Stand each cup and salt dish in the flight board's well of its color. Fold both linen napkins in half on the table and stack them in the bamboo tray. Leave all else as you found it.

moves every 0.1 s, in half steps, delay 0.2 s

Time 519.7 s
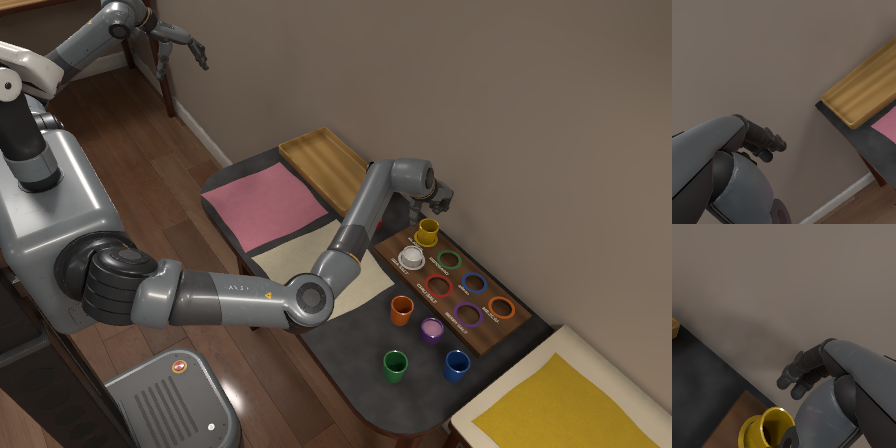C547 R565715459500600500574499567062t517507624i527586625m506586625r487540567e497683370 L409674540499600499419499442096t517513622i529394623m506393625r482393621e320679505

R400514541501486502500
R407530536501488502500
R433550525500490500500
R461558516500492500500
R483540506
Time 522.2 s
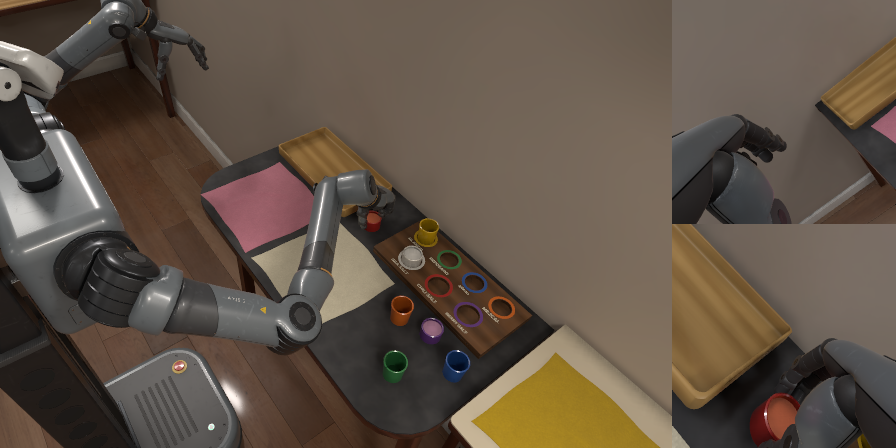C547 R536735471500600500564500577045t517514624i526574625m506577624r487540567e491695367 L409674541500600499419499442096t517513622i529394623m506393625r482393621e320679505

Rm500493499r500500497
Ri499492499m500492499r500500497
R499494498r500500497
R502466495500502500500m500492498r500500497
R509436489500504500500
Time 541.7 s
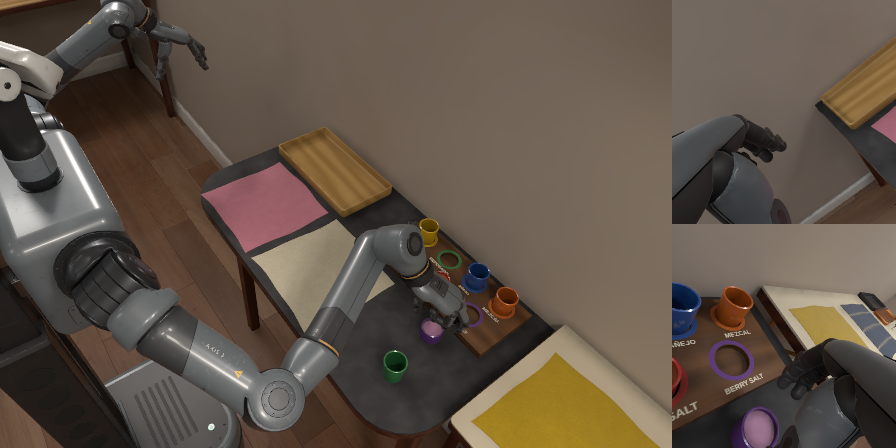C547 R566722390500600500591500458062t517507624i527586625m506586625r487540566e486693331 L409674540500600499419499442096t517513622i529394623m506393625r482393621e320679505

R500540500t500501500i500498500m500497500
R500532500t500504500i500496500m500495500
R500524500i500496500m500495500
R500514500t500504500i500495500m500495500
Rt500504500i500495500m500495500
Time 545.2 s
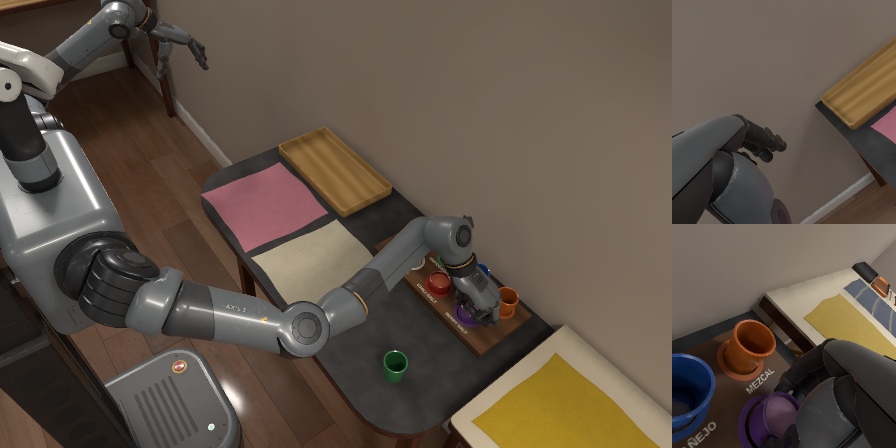C547 R588729400498600506578505438041t517516623i526573625m506573625r487542557e495688360 L409674540499600499419499442096t517513622i529394623m506393625r482393621e320679505

R500506500t500499500i500501500m500501500
Rt500499500i500502500
Rt500499500i500502500m500502500
Rt500499500i500503500m500503500
Rt500495500i501507500m500507500r500499501
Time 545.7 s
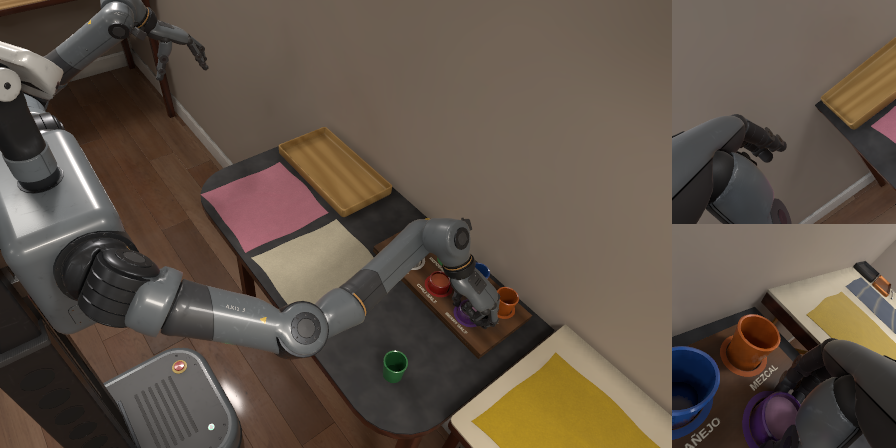C547 R588732400498600506578505438044t517514624i526575625m506574625r487542557e495689360 L409674540500600499419499442096t517513622i529394623m506393625r482393621e320679505

Rt500492500i501510500m500510500r500499505
Rt500494500m500509500r500499505
Rt500498500m500507500r500499506
R499496498r500499505
R494472494500496500500m500503500
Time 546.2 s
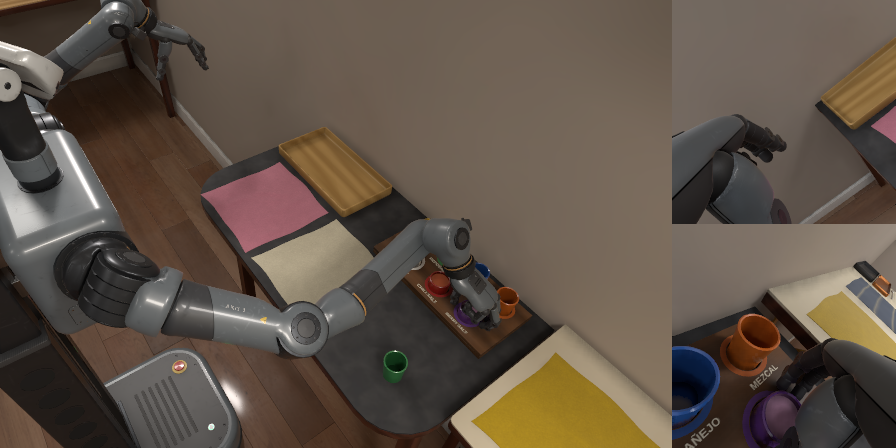C547 R588732400498600506578505438062t516507624i527585625m506585625r487541562e495689360 L409674541500600499419499442096t517513622i529394623m506393625r482393621e320679505

R485446486500488500500m500500499r500500502
R470440474499478498500m500499500
R456450464499470498500m500498500r500500501e487502407
R447466457497466499500e478502400
R443476456497464499500e470502400
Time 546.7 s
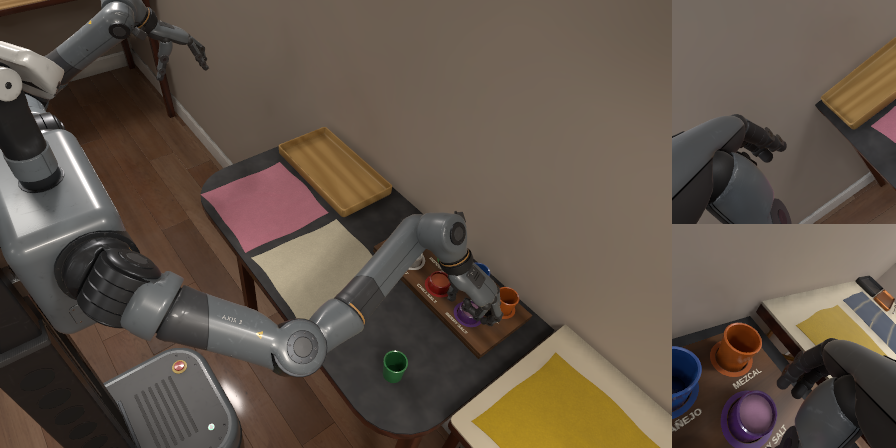C547 R585723397498600505583504445063t516507624i527586625m506587624r487540566e494689352 L409674541499600499419499442096t517513622i529394623m506393625r482393621e320679505

R440486455500464500500e462500403
R439492453500466500500e457494405
R439496453497466499500
R438500454497464499500
R439500453500464500500
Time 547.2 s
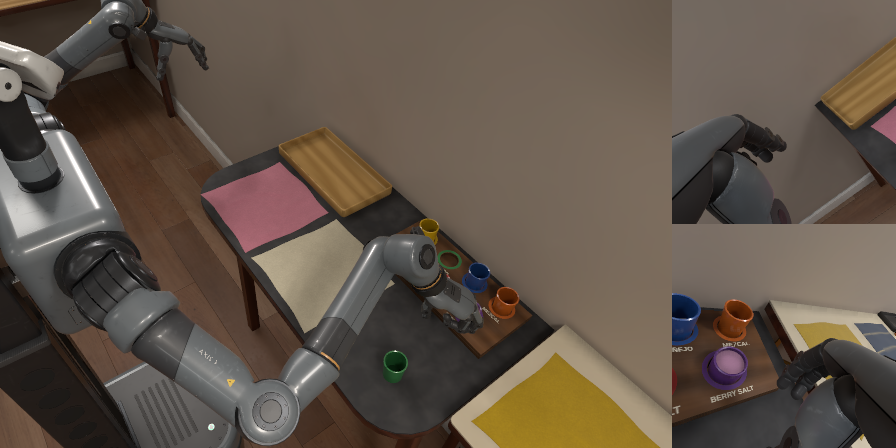C547 R568717384499600503597502477062t516507624i527586625m506586625r487540567e485689325 L409674541499600499419499442096t517513622i529394623m506393625r482393621e320679505

R439502453500466500500
R439504453497466499500
R440506455497466499500
R445512458497472499500
R456516464498480501500
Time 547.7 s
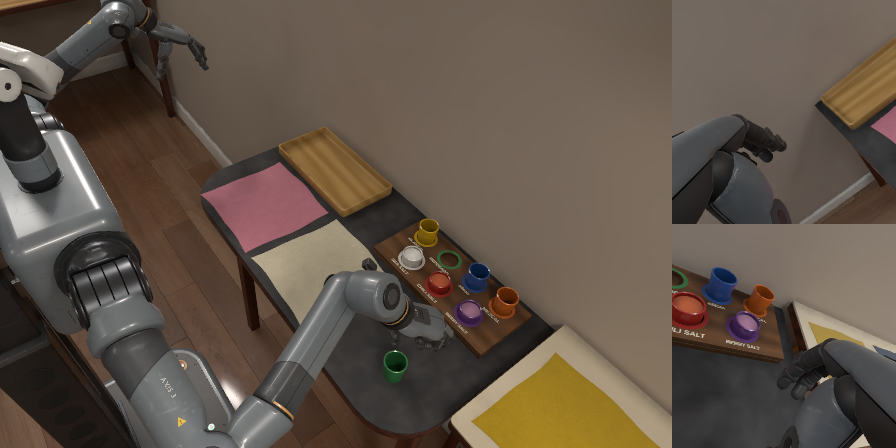C547 R552717373500600501600500507062t516507624i527586625m506586625r487540567e468686303 L409674540500600499419499442096t517513622i529394623m506393625r482393621e320679505

R476512479500488500500
R493504492500496500500
hold
R501500502
hold
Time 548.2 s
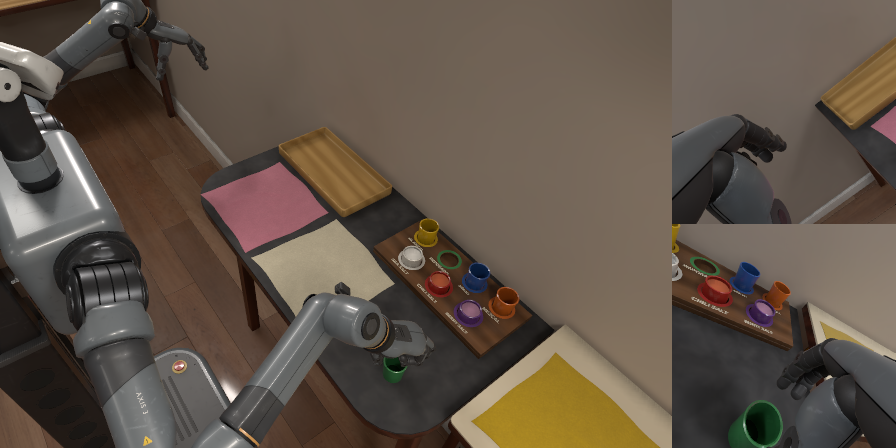C547 R543720366501600500597499524062t516507624i527586625m506586625r487540567e455688296 L409674540500600499419499442096t517513622i529394623m506393625r482393621e320679505

hold
R497518503
R496538508
R498544507
R501538502t500502500i500498500m500497500
R500530500t500504500i500496500m500495500
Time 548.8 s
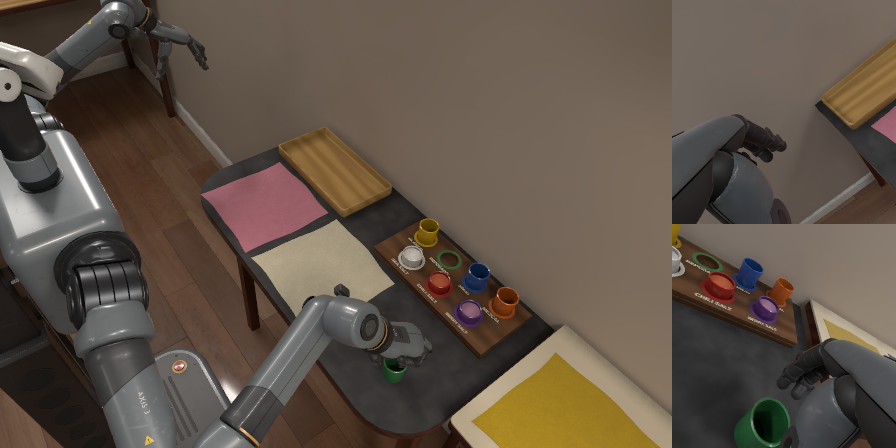C547 R542724367500600500597500523062t516507624i527586625m506586625r487540567e455689296 L409674541500600499419499442096t517513622i529394623m506393625r482393621e320679505

R499522498t500504500i500496500m500495500
R500514500t500504500i500496500m500495500
Rt500504500i500496500m500495500
Rt500504500i500495500m500495500
Rt500504500i500495500m500495500
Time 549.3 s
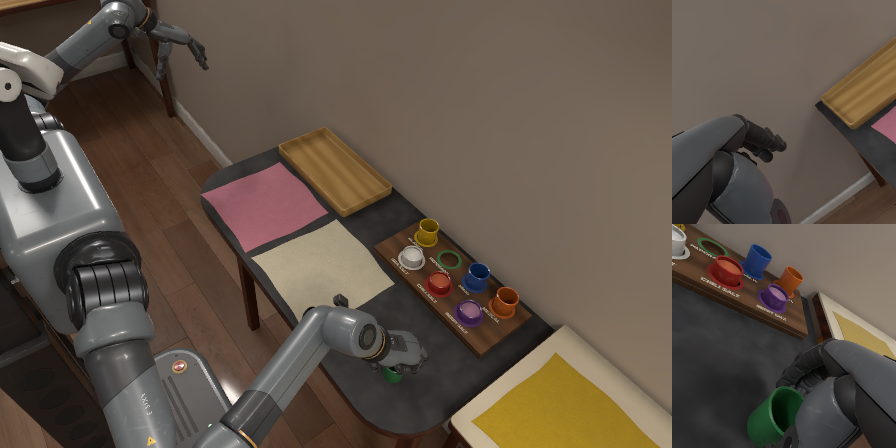C547 R542731367500600500597500523053t517511624i527582625m506580625r487540567e454691297 L409674540500600499419499442096t517513622i529394623m506393625r482393621e320679505

Rt500504500i499495500m500495500
Rt500504500i499494500m500495500
Rt500499500i499494500m500500499
Rt500501500i500499500m500499500
Rt501508499i500498499m500497499r500500499
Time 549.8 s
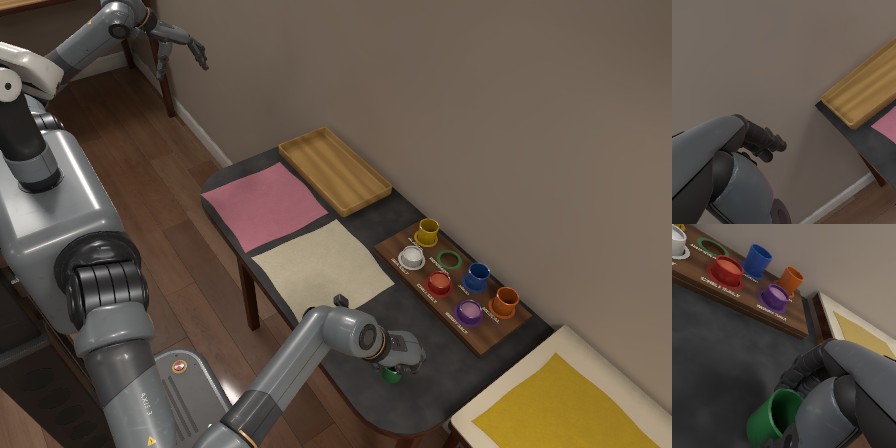C547 R543731367500600500597500523042t517516624i526574625m506574625r487540567e454691297 L409674540500600499419499442096t517513622i529394623m506393625r482393621e320679505

Rt501515498i500495499m500493499r500500497
R500494500t501518497i499492498m500492498
R503468508t501516497r500500497
R508440518500498500500t501517497i499491498m500491497r500500497e528474503
R523430541500494500500r500500497
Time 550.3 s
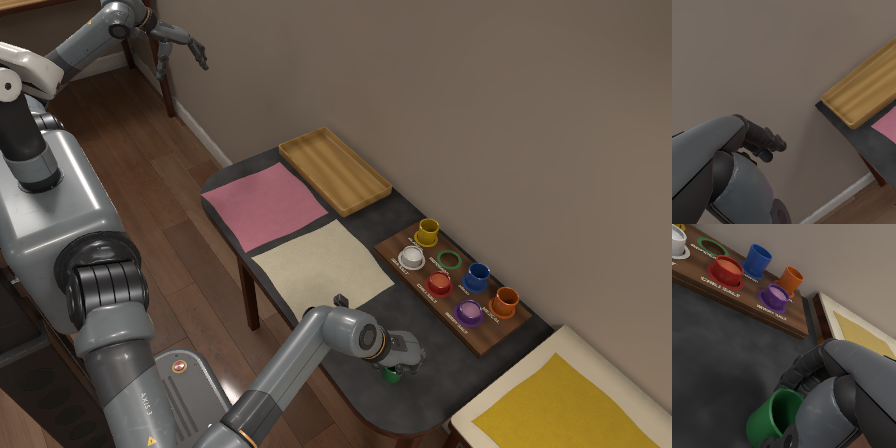C547 R543731367500600500597500523040t517517624i526573625m506573625r487540565e454691297 L409674540500600499419499442096t517513622i529394623m506393625r482393621e320679505

R535438564500490500500r500500497
R543456581500488500500
R548474589500488500500m500491498r500501497
R548488591500488500500
R549496593500488500500
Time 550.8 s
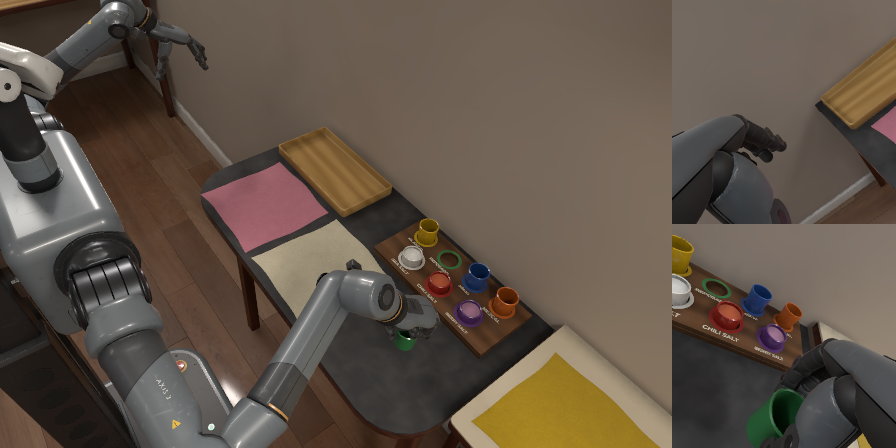C547 R550716380500600500596500530039t517517624i526573625m506573624r487540560e469684303 L409674540500600500419499442096t517513622i529394623m506393625r482393621e320679505

R548500596502488499500r500501499
R548500596502488499500
R550502595502488499500
R550502595501486497500
R548502596501486497500
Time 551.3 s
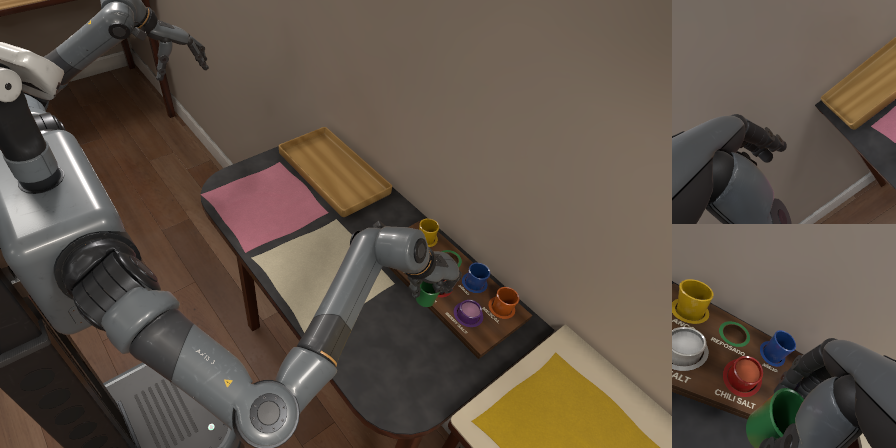C547 R563714404499600500592501540039t517517624i526573625m506573625r487542557e487686325 L409674540499600500419499442096t517513622i529394623m506393625r482393621e320679505

R548502598501488497500
R548506598502488499500
R545514593500488500500
R535530570499490498500
R522542545501494497500
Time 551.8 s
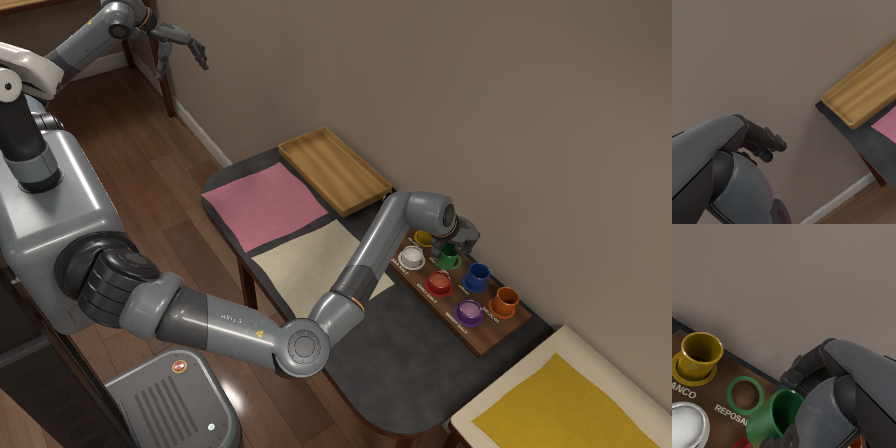C547 R576714427499600500587500549039t517517624i526573625m506573625r487542557e496685352 L409674540499600500419499442096t517513622i529394623m506393625r482393621e320679505

R510534522
hold
hold
hold
R501512497496500495500
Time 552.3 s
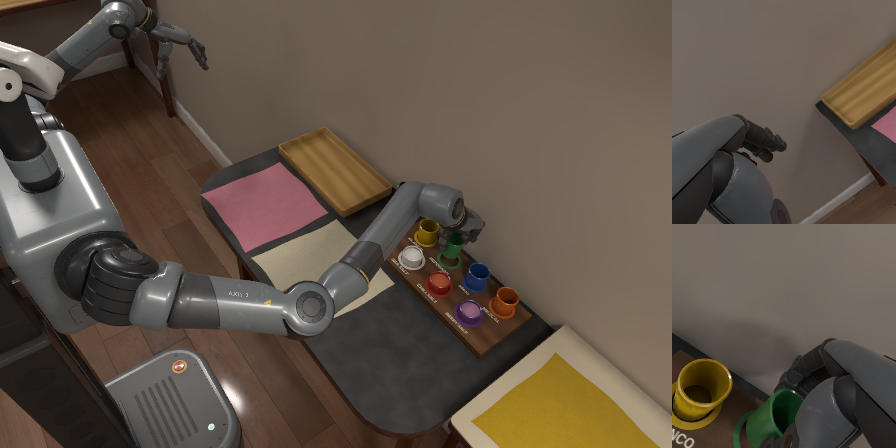C547 R583721441499600500584500554039t517517624i526573625m506573625r487542557e497683366 L409674541499600499419499442096t517513622i529394623m506393625r482393621e320679505

R502524495493500492500
R501528496
R499524498
R497520499
R498514501t501513498i500494499m500493498r500501499
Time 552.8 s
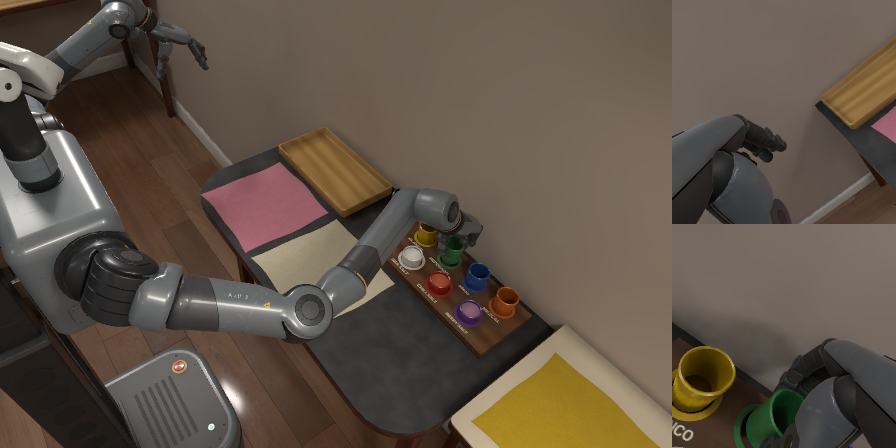C547 R583724440503600497584499554039t517517624i526573625m506573625r487542557e496685366 L409674541500600499419499442096t517513622i529394623m506393625r482393621e320679505

R500508500t500504500i500498500m500498500r500501500
R500506500t500499500i500501500m500501500r500499500
Rt500499500i500501500m500501500r500499501
Rt500499500i500502500m500502500
Rt500498500i500502500m500502500
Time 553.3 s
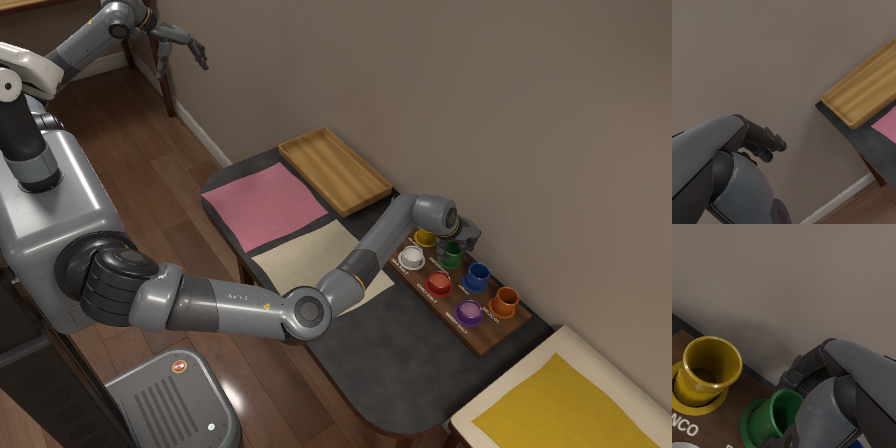C547 R583728440503600497584499554041t516516624i526574625m506574625r486542557e496686366 L409674541500600499419499442096t517513622i529394623m506393625r482393621e320679505

Rt500495500i501506500m500507500r500500501
Rt500491500i501510500m500511500r500499505
Rt501494500i501509500r500499505
Rr500499506
Rr500500504
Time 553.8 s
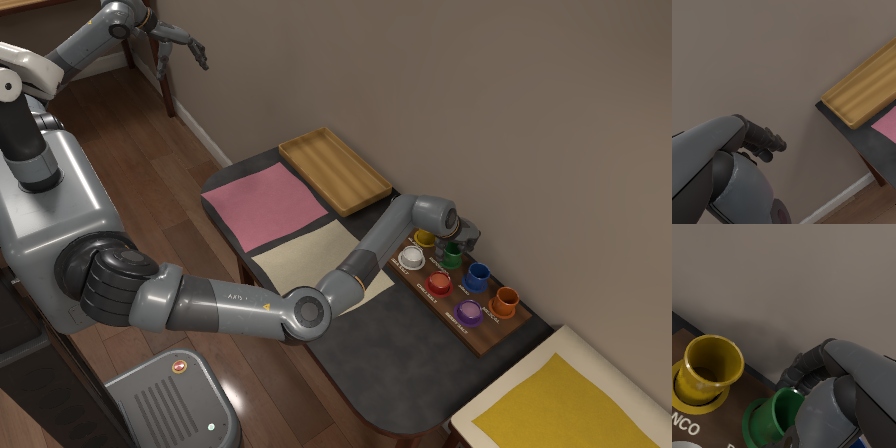C547 R583729440503600497584499554054t516510624i527581625m506582625r487541559e496687366 L409674541500600499419499442096t517513622i529394623m506393625r482393621e320679505

Rr500500503
Rr500500502 Lr501508501
Lr503537497
Lr505562472
Lr504553453
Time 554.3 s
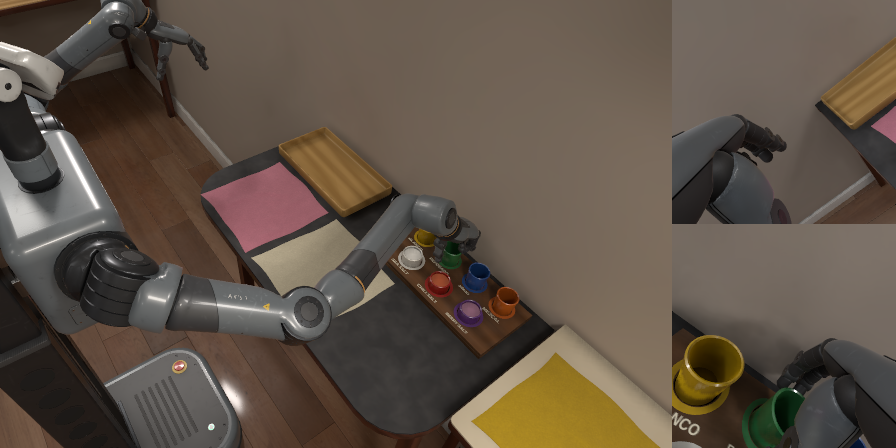C547 R583729440503600497584499554062t517507624i527586625m506586625r487540566e496687366 L409674541500600499419499442096t517513622i529394623m506393625r482395621e320679505

Lr501526453
hold
hold
Lr500500497
Le504506501
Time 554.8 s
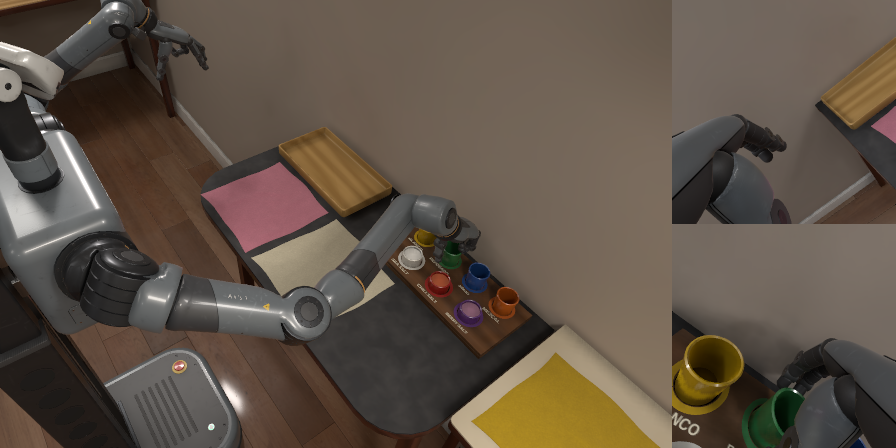C547 R583729440503600497584499554062t517507624i527586625m506586625r487540567e496687366 L409674541500600499419499442096t517513622i529394623m506393625r487460570e320679505

Le514518504
Le525532506
R500494500t500504500i500496500m500496500 L506504494t500496501i500503501m500504500e525530506
R500470500t500503500i500498500m500498499 L528516471t500491502i499509501m500509500e516516505
R495450498t499500500 L549528447t500490501i499511501m500512500
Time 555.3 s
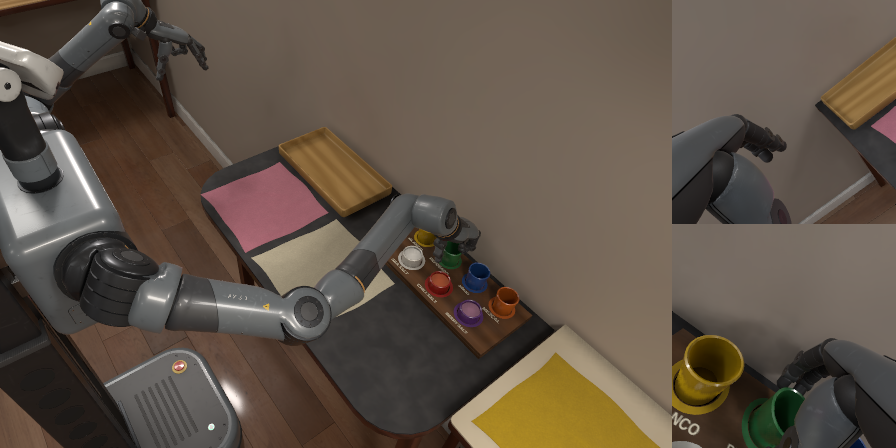C547 R583729440503600497584499554062t517507624i527586625m506586625r487540567e496687366 L409674540500600499419499442096t517513622i529394623m506393625r487460567e323683506

R485448493t500501500i500499500m500499500 L561532432t500488501i499512500m500512500
R474456486t500507500i500496500m500496500r500500499 L564536427t500488500i499511500m500512500
R459466480501500502500t500502500i500498500m500498500r500500501 L566538428499502498500t500489500i499511500m500512500
R453476480r500500501 L562534434t500498500i500501500m500501500r500500499
R461488484i500501500e496502459 L544526451t500487500i500506500m500506500r500499498e524494515
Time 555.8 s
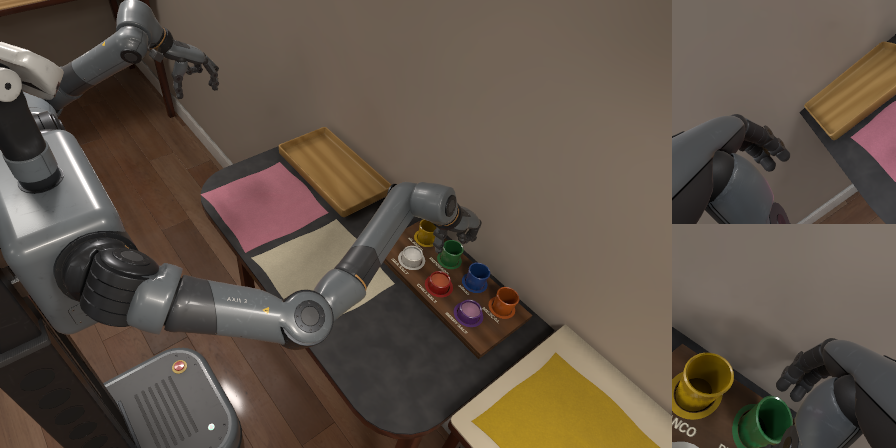C547 R581719439504600497584498554057t517510624i527583625m506583624r487540567e497685362 L420680529499600500419499442075t517499624i528409625m506407625r487460567e327683508

R473496488 L529518469t500497500i500503500m500503500r500499500e535520509
R477500489 L522514478t500497500m500504500e553564501
R478500491501498502500 L523512480r500500501e594616484
R478500491 L525512474e605616474
R469500485 L535520460e594582472
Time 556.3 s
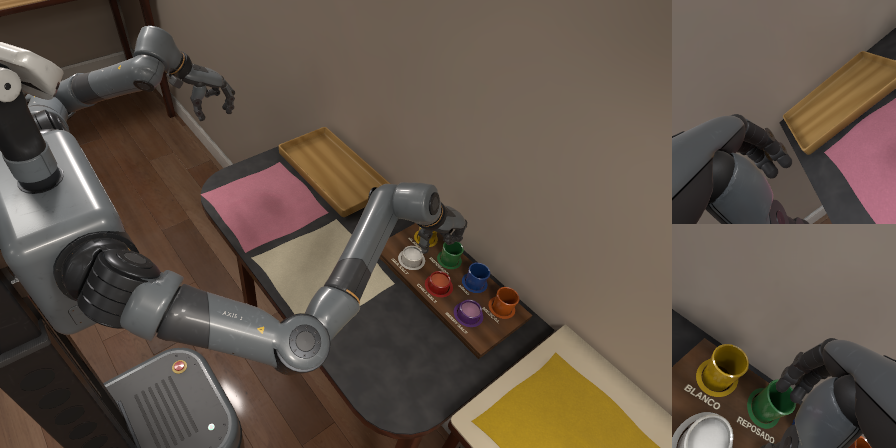C547 R570715434503600498584499554054t517511624i527582625m506582624r487540567e496686351 L433688515500600499418499442054t517488624i527418625m506417625r487459567e336686511

R450502477 L551528444e571542484
R436500473501500502500 L563534430e554506503
R433498472 L566536428502502499500
R435500472 L565538431
R435500472 L566540428
